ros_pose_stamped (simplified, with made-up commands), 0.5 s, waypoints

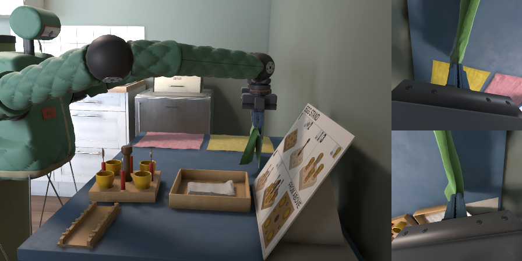R 935 -44 152, 0 -1 -100, 99 11 0, 2. L 913 154 151, 0 0 -100, -99 -12 0, 2. Base. Camera 994 -1276 419, -21 95 -22, 98 22 2
right_pose: {position: {x: 0.9352, y: -0.0438, z: 0.1515}, orientation: {x: 0.667, y: 0.745, z: -0.003, w: 0.004}}
right_gripper: {position: 0.0019}
left_pose: {position: {x: 0.9128, y: 0.1538, z: 0.1509}, orientation: {x: 0.748, y: -0.663, z: 0.001, w: 0.001}}
left_gripper: {position: 0.0019}
base: {forward: 0.0000, left: 0.0000, turn_left: 0.000}

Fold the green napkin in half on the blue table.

right_pose: {position: {x: 0.9279, y: -0.0448, z: 0.1486}, orientation: {x: 0.667, y: 0.745, z: 0.000, w: 0.005}}
right_gripper: {position: 0.0000}
left_pose: {position: {x: 0.9056, y: 0.1530, z: 0.1478}, orientation: {x: 0.748, y: -0.663, z: 0.000, w: -0.001}}
left_gripper: {position: 0.0000}
